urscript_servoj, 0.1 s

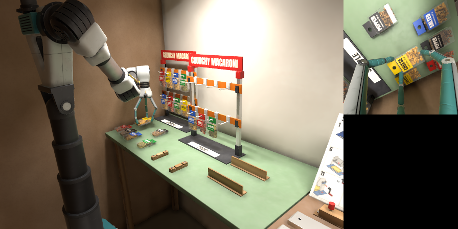R joints 38 -11 -51 64 23 -97 -60, 552 122 58, -2 1 -100, -35 94 1, 75, tips 0 -29 200, 61 36 200, -26 17 200. Torso joints 529. Base. Camera -374 -1014 572, 67 67 -32, 69 -72 -6
servoj([0.6645, -0.1906, -0.8841, 1.1226, 0.4087, -1.6963, -1.0490])
rq_move(146)
set_thumb([0.000, -0.029, 0.200])
set_index([0.061, 0.036, 0.200])
set_middle([-0.026, 0.017, 0.200])
set_torso([0.529])
set_base([0.000, 0.000, 0.0000])

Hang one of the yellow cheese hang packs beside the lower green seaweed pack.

servoj([0.5477, -0.0687, -0.9000, 1.4319, 0.3121, -1.7774, -1.0092])
rq_move(167)
set_thumb([0.000, -0.021, 0.198])
set_index([0.053, 0.030, 0.200])
set_middle([-0.018, 0.011, 0.198])
